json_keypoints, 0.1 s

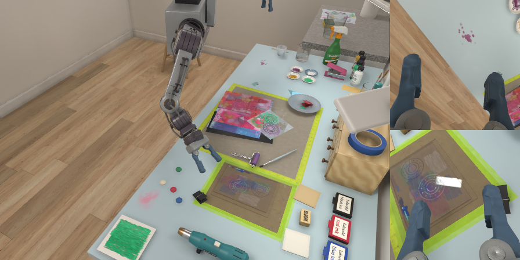R 213 -707 105, 65 -50 -57, -61 -79 0, 60. L 370 323 293, 13 -4 -99, 43 -90 10, 72. Base. Camera 288 -1363 832, -14 74 -66, 98 19 0
{"right": {"points": [135.0, -647.5, 173.8, 237.6, -675.4, 105.3, 189.1, -738.7, 105.0]}, "left": {"points": [354.5, 328.1, 412.3, 390.0, 281.6, 297.9, 350.2, 364.0, 289.0]}, "base": [0.0, 0.0, 0.000]}

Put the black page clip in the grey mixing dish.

{"right": {"points": [109.7, -681.7, 158.3, 209.5, -718.7, 90.0, 155.7, -777.5, 89.9]}, "left": {"points": [354.5, 327.8, 412.2, 390.1, 281.4, 297.8, 350.2, 363.9, 288.9]}}
